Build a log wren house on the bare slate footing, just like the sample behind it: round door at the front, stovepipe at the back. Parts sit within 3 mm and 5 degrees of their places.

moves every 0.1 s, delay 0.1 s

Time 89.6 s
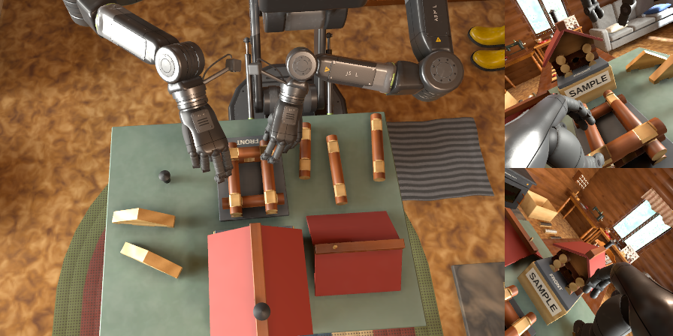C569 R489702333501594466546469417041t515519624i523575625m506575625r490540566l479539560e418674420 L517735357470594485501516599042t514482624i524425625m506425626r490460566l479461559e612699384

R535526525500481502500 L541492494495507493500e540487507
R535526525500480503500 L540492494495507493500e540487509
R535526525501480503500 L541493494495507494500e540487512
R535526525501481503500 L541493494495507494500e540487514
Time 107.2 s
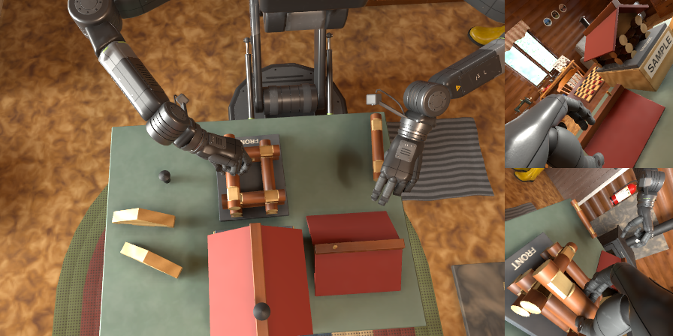C569 R493738343512595470599490508024t515526624i523565625m507565625r490543556l478541551e420683415 L580725326494594466541533585042t514482624i524425625m506425626r490460566l479461560e660679404

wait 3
R501498501
hold
hold
R501499501
hold
R501499501500500501500
R501499501500500502500
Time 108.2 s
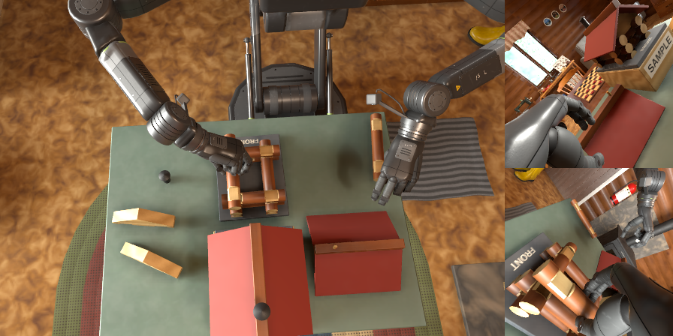C569 R494738343512595470599490508024t515526624i523565625m507565625r490543556l478541551e421683415 L580725326494594466541533585042t514482624i524425625m506425626r490460566l479461560e660679404

R502500502500500503500
R502500502500500504500
R503500501500500505500
R502501501500499505500
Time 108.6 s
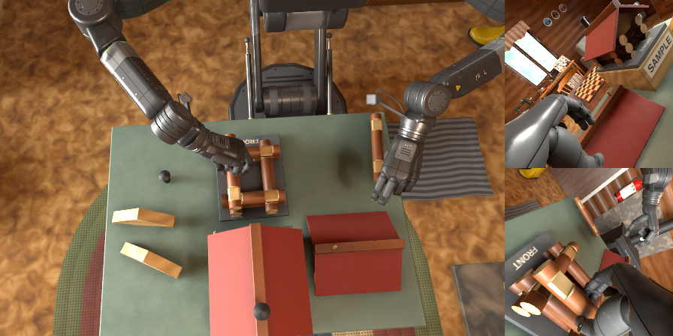C569 R494738344507595470600495508024t515526624i523565625m507565625r490543556l478541551e421682414 L580725326494594466541533585042t514482624i524425625m506425626r490460566l479461560e660679404

R502502501
R501504501500500501500
R501505501
R500505501
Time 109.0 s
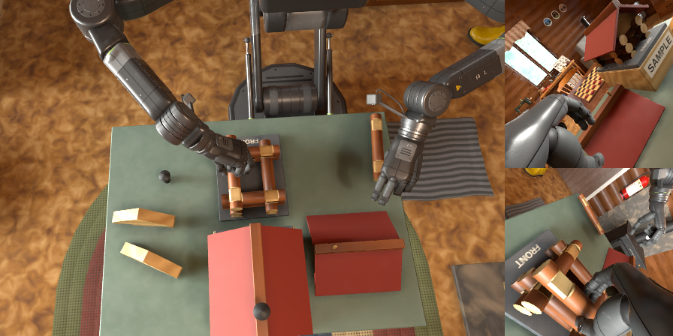C569 R494740344504595470600499509024t515526624i523565625m507565625r490543556l478541551e422682413 L580725326494594466541533585042t514482624i524425625m506425626r490460566l479461560e660679404

R500504501
R501504501
R501504501
R500505501
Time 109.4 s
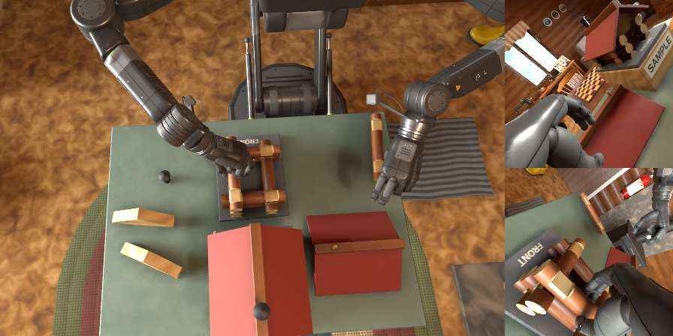C569 R495742344504595470600499509024t515526624i523565625m507565625r490543556l478541551e422683413 L580725326494594466541533585042t514482624i524425625m506425626r490460566l479461560e660679404

R500503501
hold
hold
Rt501513497i500494498m499494498
Rt500503500i500499500m500499500
